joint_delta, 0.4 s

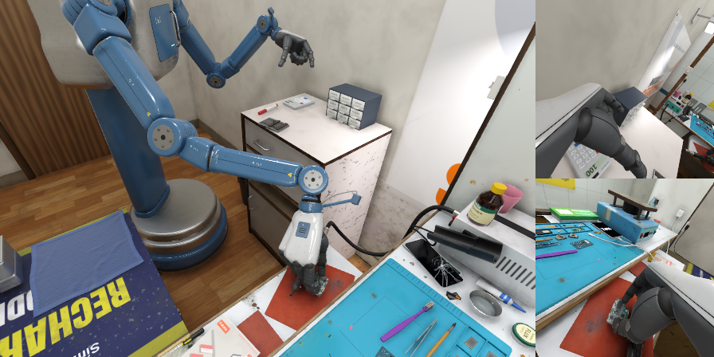R joints 39 28 -12 49 -11 -84 112, 820 -706 47, 25 -11 -96, -39 -92 1, 22, tips 21 35 177, 21 96 178, 9 62 91, -14 59 81, -31 59 74. L joints 16 24 -1 124 49 -75 57, 702 169 385, 15 -81 -57, -98 -21 4, 86, tips 21 9 176, 21 -135 178, 9 -62 106, -14 -57 93, -30 -56 85. Torso joints 444. Camera 743 -1145 729, -11 78 -61, 99 13 0

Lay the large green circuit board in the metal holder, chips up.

R383547508764508434474486t501509498i501491498m500503498r500503498l500500499 L501500500500499499501483t500489500i500516500m500500500r500500500l500500500
